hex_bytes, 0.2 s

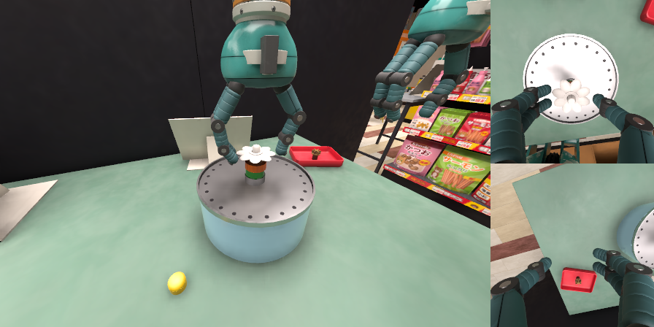R 268 57 276, 0 100 0, -98 0 -19, 62, tips 0 -40 146, 12 39 147, -12 39 147. L 18 106 228, 1 100 0, 98 -1 19, 62, tips 0 40 145, 12 -39 146, -12 -39 146. Base. Head -11 30. Camera 252, 0 50 87, 100 0 0

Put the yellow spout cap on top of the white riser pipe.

8008008008008008008068008008008008008008008008007F57F470C8008008008C68007C880080083D80080083D800800800800800800
